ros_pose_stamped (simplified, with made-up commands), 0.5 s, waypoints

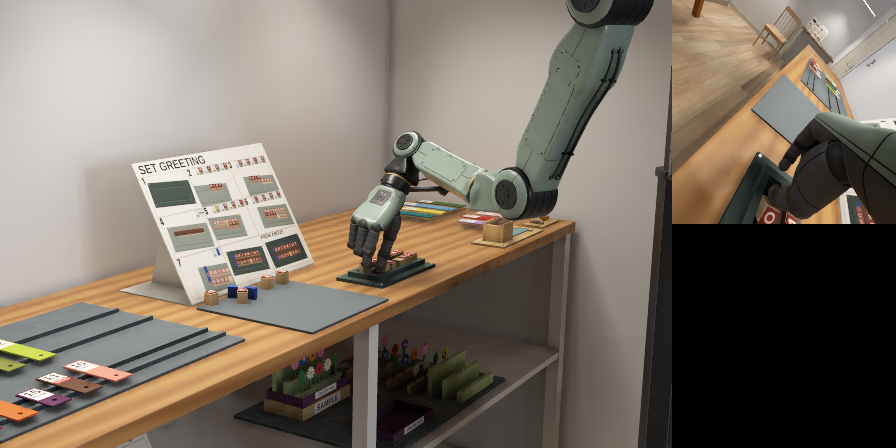R 449 -340 890, 12 -8 -99, 60 80 1, 12, tips 20 34 149, 21 78 150, 8 53 89, -13 49 80. Base. Camera 586 1801 1419, -3 -98 -20, -100 2 1
pose: {position: {x: 0.4486, y: -0.3404, z: 0.8898}, orientation: {x: 0.317, y: 0.946, z: -0.018, w: 0.068}}
gripper: {position: 0.0120}
thumb: {thumb_x: 0.0199, thumb_y: 0.0344, thumb_z: 0.1486}
index: {index_x: 0.0207, index_y: 0.0783, index_z: 0.1501}
middle: {middle_x: 0.0078, middle_y: 0.0526, middle_z: 0.0895}
ring: {ring_x: -0.0133, ring_y: 0.0485, ring_z: 0.0797}
base: {forward: 0.0000, left: 0.0000, turn_left: 0.000}

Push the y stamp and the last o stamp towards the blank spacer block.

pose: {position: {x: 0.4384, y: -0.3557, z: 0.8922}, orientation: {x: 0.317, y: 0.946, z: -0.019, w: 0.067}}
thumb: {thumb_x: 0.0195, thumb_y: 0.0338, thumb_z: 0.1485}
index: {index_x: 0.0200, index_y: 0.0779, index_z: 0.1501}
middle: {middle_x: 0.0077, middle_y: 0.0519, middle_z: 0.0889}
ring: {ring_x: -0.0136, ring_y: 0.0484, ring_z: 0.0796}
base: {forward: 0.0001, left: 0.0000, turn_left: -0.001}
